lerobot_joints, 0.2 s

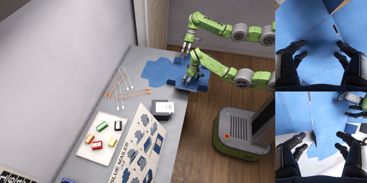R joints 4 25 50 32 72 -127 -41, 653 -129 119, 11 44 -89, 1 90 45, 79, tips 19 -48 146, 18 48 146, -18 48 146, -18 -48 146. L joints -16 15 39 53 50 -135 -58, 568 54 17, 1 0 -100, 57 82 0, 80, tips 19 48 147, 18 -48 146, -18 -48 146, -18 47 147. Torso joints 681. Base. Camera 579 966 1036, 27 -55 -79, -94 -32 -9
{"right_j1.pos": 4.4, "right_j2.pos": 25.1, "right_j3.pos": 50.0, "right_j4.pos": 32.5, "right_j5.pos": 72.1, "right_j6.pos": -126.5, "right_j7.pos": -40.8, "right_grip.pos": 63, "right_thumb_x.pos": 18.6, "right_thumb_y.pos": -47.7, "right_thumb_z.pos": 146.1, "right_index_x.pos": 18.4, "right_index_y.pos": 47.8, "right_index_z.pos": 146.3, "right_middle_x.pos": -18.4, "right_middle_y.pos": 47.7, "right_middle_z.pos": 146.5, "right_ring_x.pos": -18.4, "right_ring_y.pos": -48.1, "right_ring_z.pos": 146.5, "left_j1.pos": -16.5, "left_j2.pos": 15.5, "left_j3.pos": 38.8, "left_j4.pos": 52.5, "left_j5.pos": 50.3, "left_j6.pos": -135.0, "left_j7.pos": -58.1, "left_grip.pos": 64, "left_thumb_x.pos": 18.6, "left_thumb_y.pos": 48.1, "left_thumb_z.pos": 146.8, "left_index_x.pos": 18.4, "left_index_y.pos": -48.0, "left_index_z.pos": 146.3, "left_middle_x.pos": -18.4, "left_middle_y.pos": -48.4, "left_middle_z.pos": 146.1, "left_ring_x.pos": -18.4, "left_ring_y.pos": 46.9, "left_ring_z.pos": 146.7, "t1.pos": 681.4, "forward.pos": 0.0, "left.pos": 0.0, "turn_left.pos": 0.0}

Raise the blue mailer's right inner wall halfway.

{"right_j1.pos": 9.3, "right_j2.pos": 15.2, "right_j3.pos": 57.2, "right_j4.pos": 35.9, "right_j5.pos": 78.2, "right_j6.pos": -133.2, "right_j7.pos": -39.9, "right_grip.pos": 63, "right_thumb_x.pos": 18.5, "right_thumb_y.pos": -47.9, "right_thumb_z.pos": 146.1, "right_index_x.pos": 18.4, "right_index_y.pos": 47.9, "right_index_z.pos": 146.2, "right_middle_x.pos": -18.4, "right_middle_y.pos": 47.9, "right_middle_z.pos": 146.9, "right_ring_x.pos": -18.4, "right_ring_y.pos": -47.7, "right_ring_z.pos": 146.5, "left_j1.pos": -16.4, "left_j2.pos": 15.3, "left_j3.pos": 38.4, "left_j4.pos": 52.3, "left_j5.pos": 49.7, "left_j6.pos": -134.2, "left_j7.pos": -58.8, "left_grip.pos": 60, "left_thumb_x.pos": 18.6, "left_thumb_y.pos": 48.1, "left_thumb_z.pos": 146.8, "left_index_x.pos": 18.4, "left_index_y.pos": -43.2, "left_index_z.pos": 147.6, "left_middle_x.pos": -18.4, "left_middle_y.pos": -48.3, "left_middle_z.pos": 146.4, "left_ring_x.pos": -18.4, "left_ring_y.pos": 48.3, "left_ring_z.pos": 146.9, "t1.pos": 681.0, "forward.pos": 0.1, "left.pos": 0.0, "turn_left.pos": 0.0}
